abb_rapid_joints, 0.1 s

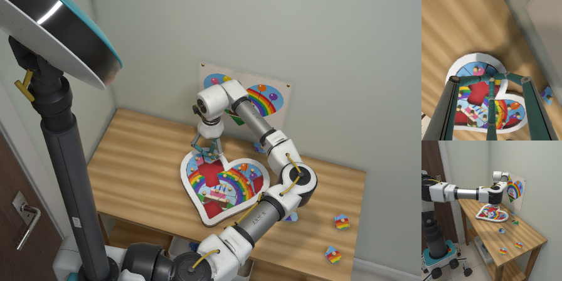R joints 93 40 -85 84 -93 93 -63, 606 -152 45, 0 0 -100, 31 -95 0, 8, tips 0 -10 198, 10 5 198, -9 5 198. Torso joints 255. Base. Camera -310 -299 1472, 56 9 -82, 19 -98 2
MoveAbsJ [93.4,39.5,-84.9,84.3,-93.3,92.7,-63.4], vmax, fine, tool0;
g_MoveTo 7.7;
Set_thumb [0.0,-9.7,198.0];
Set_index [9.7,5.3,198.3];
Set_middle [-8.6,5.2,198.4];
Set_torso [255.4];
Set_base [0.0,0.0,0.0];

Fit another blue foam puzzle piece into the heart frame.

MoveAbsJ [92.7,39.5,-85.1,84.2,-93.8,91.9,-63.4], vmax, fine, tool0;
g_MoveTo 0.0;
Set_thumb [0.0,-6.2,196.5];
Set_index [4.2,2.8,196.3];
Set_middle [-4.1,2.7,196.4];
Set_base [0.0,-0.1,0.0];
